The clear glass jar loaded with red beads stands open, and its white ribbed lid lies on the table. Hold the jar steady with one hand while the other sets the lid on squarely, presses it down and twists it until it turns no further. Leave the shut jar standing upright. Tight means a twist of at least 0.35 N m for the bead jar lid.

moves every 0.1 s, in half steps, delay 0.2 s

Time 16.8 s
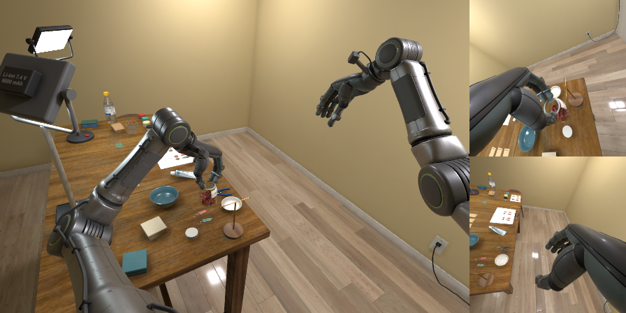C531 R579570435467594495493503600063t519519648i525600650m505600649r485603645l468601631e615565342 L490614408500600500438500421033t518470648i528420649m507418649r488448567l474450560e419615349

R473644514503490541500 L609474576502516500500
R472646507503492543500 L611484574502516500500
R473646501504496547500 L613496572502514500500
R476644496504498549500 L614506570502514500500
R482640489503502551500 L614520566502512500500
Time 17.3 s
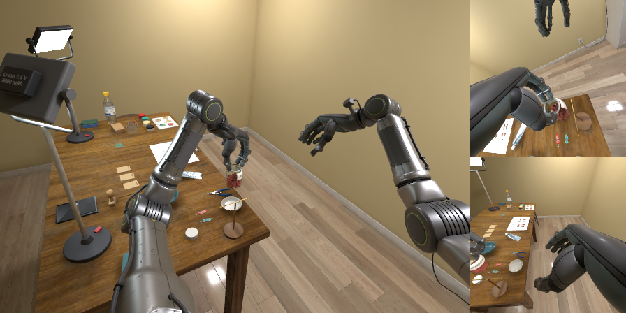C531 R572599440444582493485498599076t518509648i525602650m505603649r485603645l468601631e619592342 L511608424500600499430500429033t518470648i528420649m507418649r488448567l474450560e451618367

R485634481503504551500 L615532560504512501500
R490628476503508551500 L613546552504510501500
R495622473501512551500 L610558543504510501500
R501616470499516551500 L604572532504508501500
R508612467500518549500 L598586519502506500500
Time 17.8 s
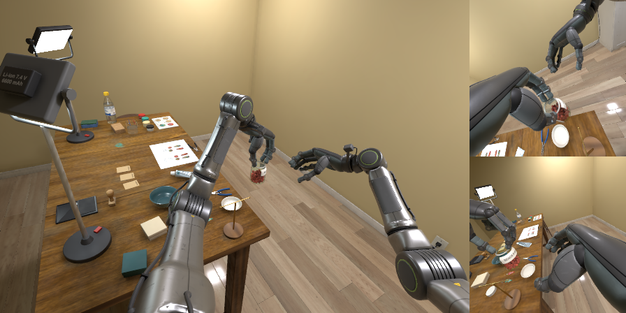C531 R568626438419559497489490599076t518509648i525602650m505603649r485603645l468601631e621622335 L534614437500600499423499436033t518470648i528420649m507418649r488448567l474450560e477618373

R515606462498520548500 L587598503t502485497m500507498
R517602458498522546500 L577608487502502498500
R524598457496524546500 L562614468
R528596454496526544500 L553614454
R532590455495528542500 L542606444
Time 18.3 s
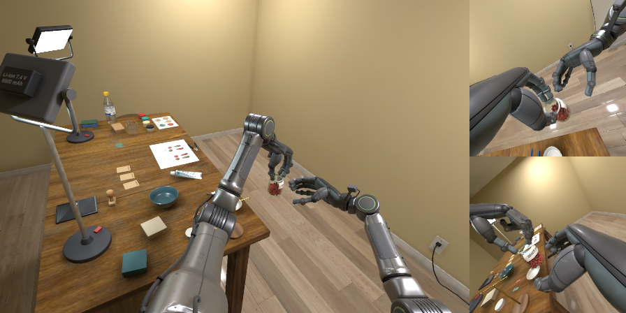C531 R569646433405529508505490599076t518509648i525602650m505603649r485603645l468601631e619648320 L552632440500600499421499439033t518470648i528420649m507418649r488448567l474450560e494626370

R532584455494526537500 L536592441t501486497i499507499
R531570459493524531500 L535570449t501487497m500506498
R526554466494518523500 L533548459
R516534476497512516500 L525526474t501488497i499506498
R508516487 Lt501489498
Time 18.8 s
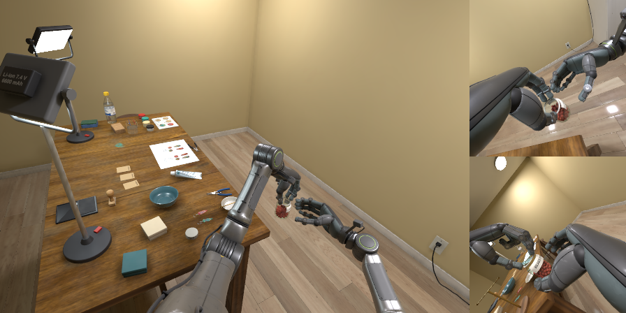C531 R575662425403504525525498597076t518509648i525602650m505603649r485603645l468601631e616666303 L560651430500600500421500439033t518470648i528419649m507418649r488448567l474450560e500644359

L505502495m500505499
Li499506499
Lt501487497m500506498
hold
hold
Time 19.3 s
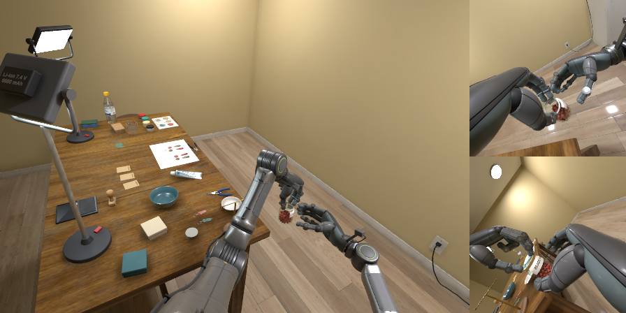C531 R576666424404500529529500596076t518509648i525602650m505603649r485603645l468601631e615670298 L562654428500600500421500439034t518470648i528419649m507418649r488448567l474450560e503648356

Lt501489498m500505499
R501496494 Lt501490498
R501494494
Lt501491498i499505499
L501496496
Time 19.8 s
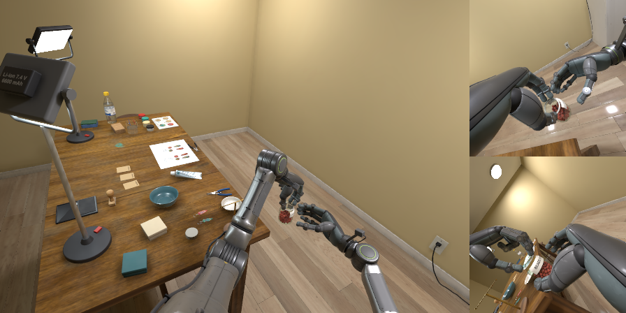C531 R576666424404500528528500596076t518509648i525602650m505603649r485603645l468601631e615670298 L563654428500600500421500439034t518470648i528419649m507418649r488448567l474450560e503648356

Lt500491498m501504498
R499496496
hold
hold
R501496496t500502500i500499500m500498500r500498500l499504499 L518496491t501489498m500505499
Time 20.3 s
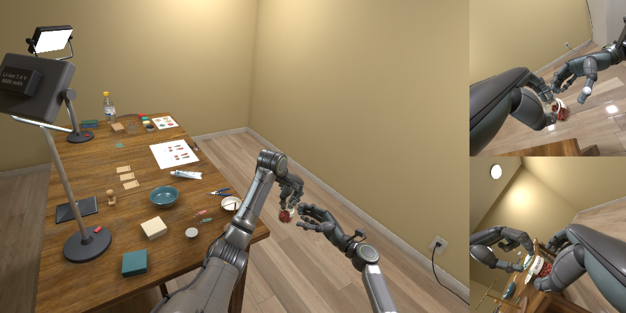C531 R576665423404500528528500596076t518509648i525602650m505603649r485603645l468601631e615670298 L563654428500600500421500439034t518471648i528419649m508418649r488448567l474450560e503648356

Rt500504500m500499500l499502499 L537496484i499506499
Rt500509500i500497500m500498500l500502499 L554494479
Rt500502500i500499500m500497500r500498500l500502499 L559494478502500502500t501490498
Ri500501500m500499500r500497500l499502498 L554494479
Rt500503500i500498500m500498500r500497500l499501498 L544494481t501491498i499505498
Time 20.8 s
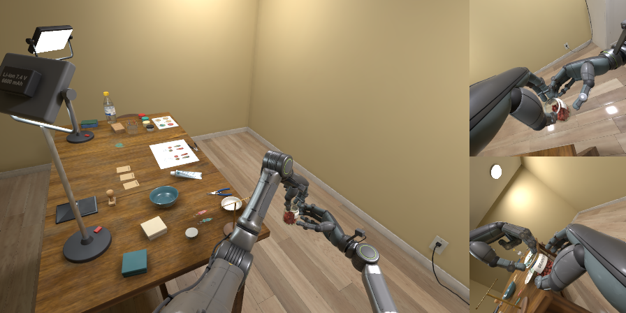C531 R576665423404500528528500596068t518515648i525600650m505601649r485602645l468600632e614670298 L568654426500600500421500439034t518470648i528419649m508418649r488448567l474450560e507648355

Rt500500499i500499500r500499500l499505498 L529496487t501492498
Rt500500499i500501500m500499500r500499500l500502499 Li499504499m500504499
Rt500498500i500498500m500499500l500499500 Lt501490498i499505499m500505498
Rt500502501i500499500m500498500r500498500l500497500 Lt501487498i499506499m499506498
Rt500505501i500496500m500495500r500495500l500495500 Lt501487497i499507498
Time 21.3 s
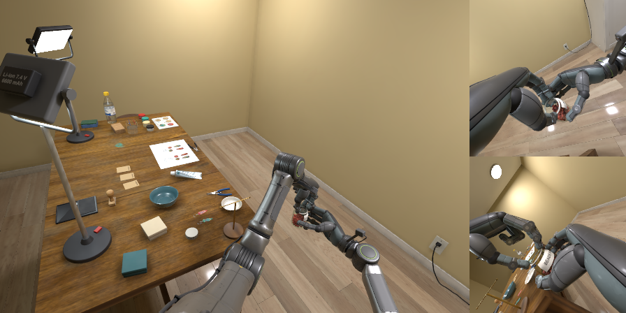C531 R576665423404500528528500596067t518514647i525600650m505599649r485599645l467603630e615670298 L575654424499600500421500439034t518471648i528419649m508418649r488448567l474450560e514648353

Rt500505500i500496500m500495500r500495500l500495500
Rt500504500i500496500m500495500r500495500l500494500 Lt501488497
Rt500503500i500495500m500495500r500495500l500494500
Rt500503500i500495500m500495500r500495500l500494500
Rt500504500i500494500m500495500r500495500l500494500
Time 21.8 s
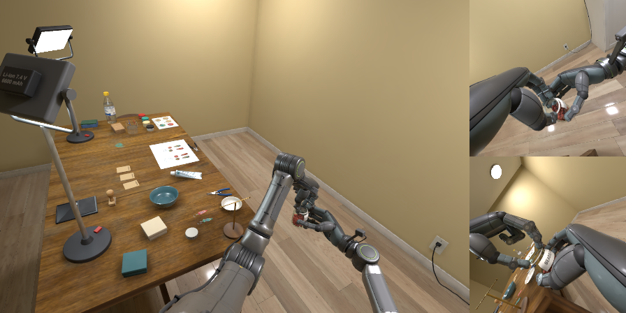C531 R576665423404500528528500596057t518519648i525595650m505593649r485593645l467595630e615670298 L575654424499600500421500439033t518470648i528419649m507418649r488448567l474450560e514648353

Rt500499500i500494500m500499500r500495500l500495500
Ri500494500r499500500l500494500
Rt500508499i500496499m500498499r500499500l500497500
Rt501523496i500491498m500494499r500498499
Rt502535491i500484496m500491497r501495499
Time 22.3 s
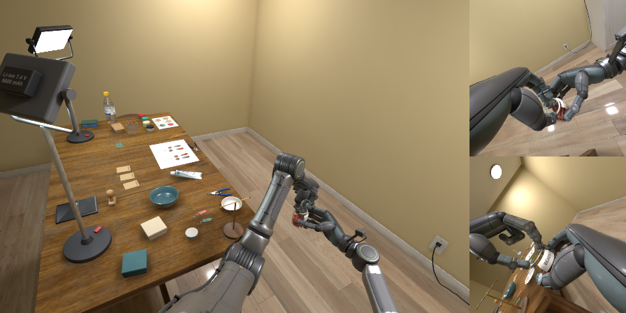C531 R576665423404500528528500596052t518519648i525588650m505589649r485588645l467586630e615670298 L575654424499600500421500439034t518471648i528420649m507419649r488448567l474450560e514648353

Rt503536490i500482496m500490497 Lt500490498i499505499m500505498
Rt502536490i499480495m500489497l500499500 Lt500497500i500502500m500502500
Rr500495499 Lt500501500i500499500m500499500
Rt502535490
Lt500501500i500499500
Lt500501500i500499500m500499500
Lt500503500i500497500m500497500
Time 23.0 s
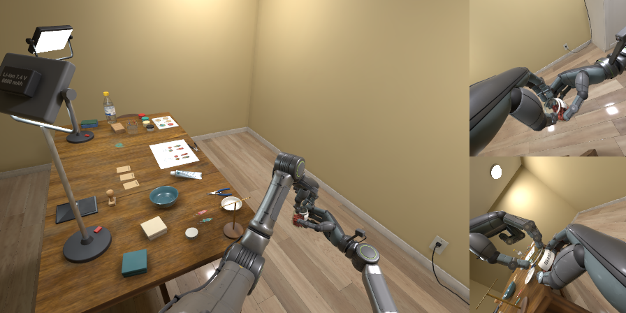C531 R576665423404500528528500596048t518523648i524588649m504588649r485587645l467585630e614670298 L575654424499600500421500439037t518472648i528418649m507417649r488448567l474450560e514648353

Lt500506500i500493500m500492500r500502503l501502502
Lt500507500i500492500m500492499r500503504l500502503
Lr500503508l501502507
Lm501498500r500500505l500500505
Lr500500504l501501503
L498494498t500501500i500499500r500500502l500500502
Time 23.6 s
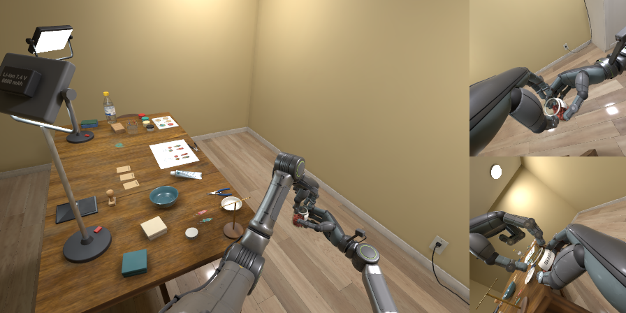C531 R576665423404500528528500596048t518523648i524588649m504588649r485587645l467585630e615670298 L575654424499600500421500439052t518479648i528409649m507408649r488452571l474452564e514648353

L490472496t500505500i500495500m500496500r500500502l500500502
L479446494500498500500t500506500i500494500m500495500r500500502l500500502
L451428492500496500500r500500502l500500502
L421422488500494500500
L393426486500490500500r500501502l501500501
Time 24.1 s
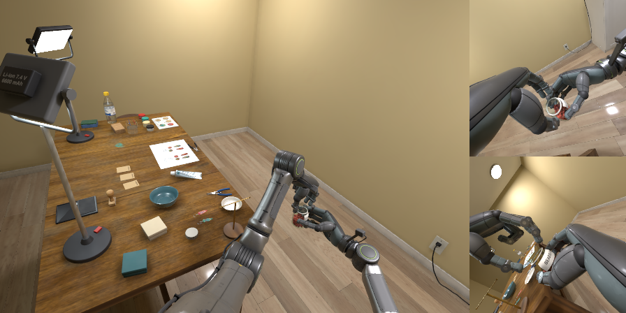C531 R576665423404500528528500596048t518523648i524588649m504588649r485587645l467585630e615670298 L574650424499600501421500439061t518484648i528405649m508404649r488451576l474453569e513647355

L377434485498490500500
L367444483498488500500l501501501
L363452482498486500500
L359458480498484500500
L359464480498484500500
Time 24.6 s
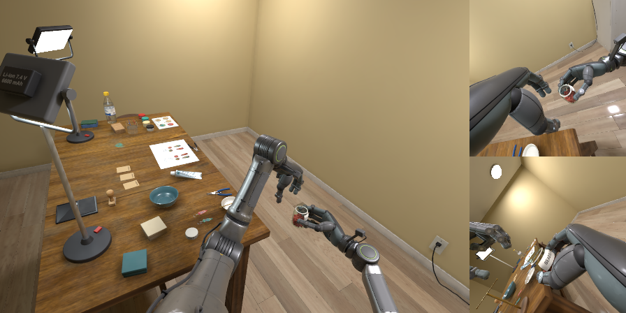C531 R576665423404500528528500596048t518523648i524588649m504588649r485587645l467585630e615670298 L554637422500600501425501434065t518486648i528403649m508403649r488452579l475453570e497643361

L357470479498484500500
L357474481500484502500
L355480481500484502500
L357484479500484502500
Rt501535490i500480496 L357492479498486500500
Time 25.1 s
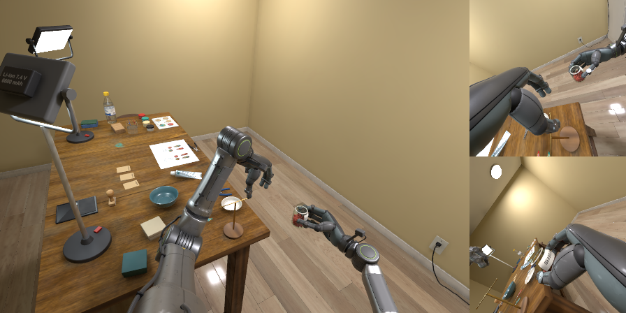C531 R576665423404500528528500596048t518523648i524588649m504588649r485587645l467585630e615670298 L526630418500600501433501426065t518486648i528403649m508403649r488452579l475454571e468639362

L357500479498486500500
L359512480498488500500
L361526480500490500500
L372546480500492500500
L381566482
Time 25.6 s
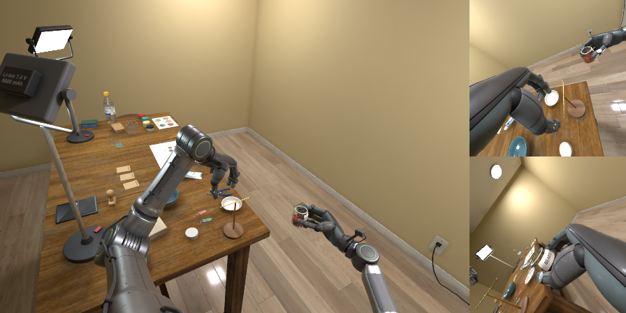C531 R576665423404500528528500596048t518523648i524589649m504588649r485588645l467585630e615670298 L497630415500600500441500420065t518486648i528403649m508403649r488452579l475454571e434631353

L403590485
L427610487
L453620492
L475618494
L489602496
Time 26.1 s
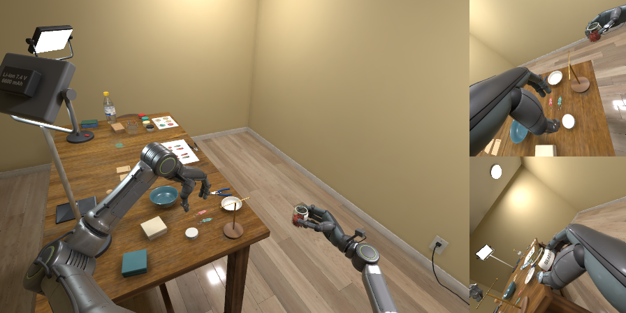C531 R576665423404500528528500596048t518523648i524589649m504588649r485588645l467585630e615670298 L475644413500600500443500418065t518486648i528403649m508403649r488452579l475454571e411628334

L497580495
L499548496
hold
L501506496
hold
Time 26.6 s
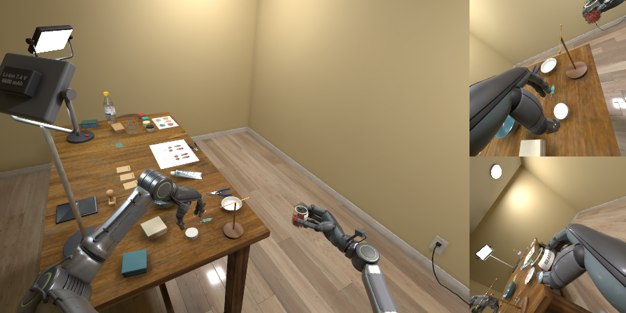C531 R576665423404500528528500596048t518523648i524589649m504588649r485588645l467585630e615670298 L471663412500600500443500418065t518486648i528403649m508403649r488452579l475454571e411639326

hold
hold
L503518496t500498500i500502500m500502500
L505540497t500497500
L507560497t500490499i500505500m500505499r500499498l500499498
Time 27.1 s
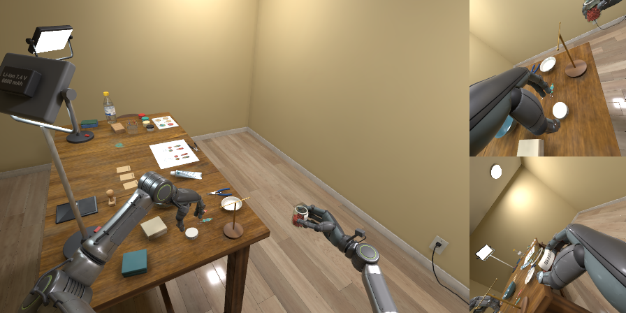C531 R576665423404500528528500596048t518523648i524589649m504588649r485588645l467585630e615670298 L471665412500600500443500418065t518486648i528403649m508403649r488452579l475454571e412640325

L504566499t500498500i500502500m500502500r500499500l500499500
L502560498t500494500i500504500m500504500r500500499l500500499
L502550498t500503500i500499500m500499500r500500501l500501501
L501530496m500499500
hold
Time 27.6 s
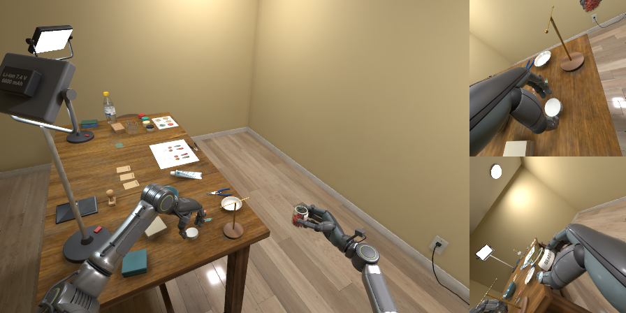C531 R576665423404500528528500596048t518523648i524589649m504588649r485588645l467585630e615670298 L472676412500600500443500418054t518479648i528408649m508408649r488452578l475453570e415647322

hold
Lt500498500i500502500m500502500
L502498498t500495500i500505500m500505500
hold
Lt500496500i500505500m500505500
Lt500497500i500505500m500505500
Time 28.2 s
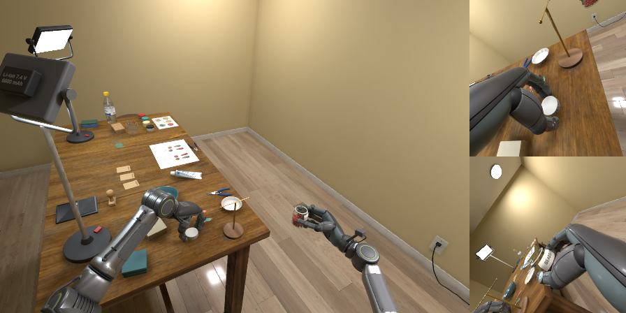C531 R576665423404500528528500596048t518523648i524589649m504588649r485588645l467585630e615670298 L472679412500600500443500418054t518480648i528408649m508408649r488452579l474454571e417650321

Lt500497500i500505500m500505500
Lt500497500i500505500m500505500
Lt500501500i500505500m499500500
Rt500535490m501489497 Li500505500m500499500
Lt500493499i500502499m500503499
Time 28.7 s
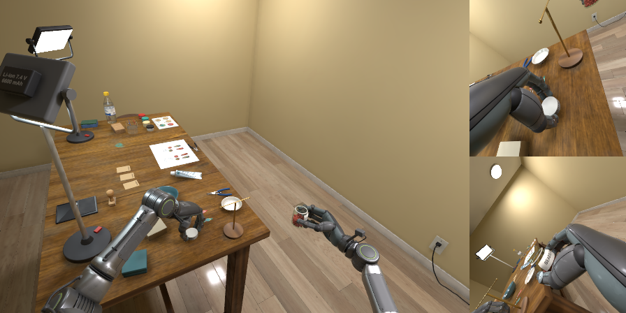C531 R576665423404500528528500596048t518523648i524589649m504588649r485588645l467585630e615670298 L472680412500600500443500418043t518476648i528416649m508415649r488452579l474454571e417650321

Lt501478496i499507498m500510497r500500497l501499498
Lt503466491i498513496m499516495l501499497
L500492498t503466490i498516496m499516494r500500496
L500472498t503466490i498517495m500518494r500500496l501500497
L502446502t503467490i498518495l501499497
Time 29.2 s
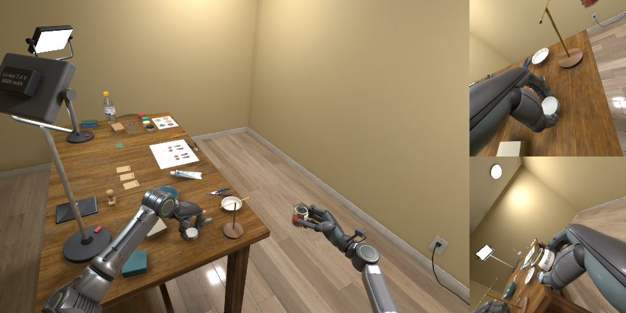C531 R576665423404500528528500596048t517523648i524588649m505588649r485588645l467585630e615670298 L472680412500600500443500418039t518474648i528417649m507416649r488452576l475453569e417650321

L505416517r500500497
L510396536500498500500i497517496m499517494r500500497l500500497
L518388560500494500500
L529392578500488500500r499499497l500500497
L543400593500482500500
